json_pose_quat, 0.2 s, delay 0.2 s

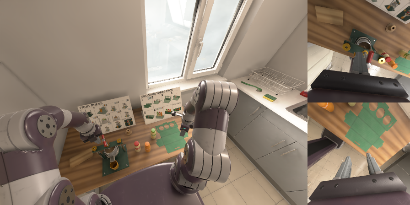R 287 -335 247, -1 0 -100, 74 -67 -1, 46. L 399 200 265, 0 -1 -100, 21 -98 1, 0. Base. Camera 18 -28 881, 67 -24 -71, -34 -94 0
{"right": {"position": [0.287, -0.335, 0.247], "rotation": [0.004, -0.914, -0.406, 0.006], "gripper": 0.046}, "left": {"position": [0.399, 0.200, 0.265], "rotation": [0.004, 0.994, 0.107, -0.001], "gripper": 0.000}, "base": [0.000, 0.000, 0.000]}

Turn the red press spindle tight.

{"left": {"position": [0.416, 0.152, 0.262], "rotation": [0.004, 0.994, 0.106, 0.001]}}
